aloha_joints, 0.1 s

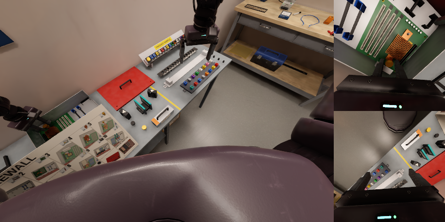R joints 135 27 -132 88 -74 40 141, 536 -203 339, 0 0 -100, 0 100 0, 110. L joints 73 63 -89 40 -75 5 139, 467 618 65, 0 0 -100, -94 34 0, 31. Torso joints 807. Base. Camera 122 -9 661, 48 -8 -87, -17 -99 0
[1.274, 1.095, -1.548, 0.706, -1.304, 0.093, 2.419, 0.28, 2.363, 0.477, -2.302, 1.539, -1.297, 0.692, 2.469, 1.00, 0.807, 0.000, 0.000, 0.000]

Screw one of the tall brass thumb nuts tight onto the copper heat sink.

[1.276, 1.095, -1.548, 0.705, -1.305, 0.093, 2.417, 0.09, 2.363, 0.477, -2.302, 1.540, -1.297, 0.691, 2.470, 1.00, 0.807, 0.000, 0.000, 0.000]
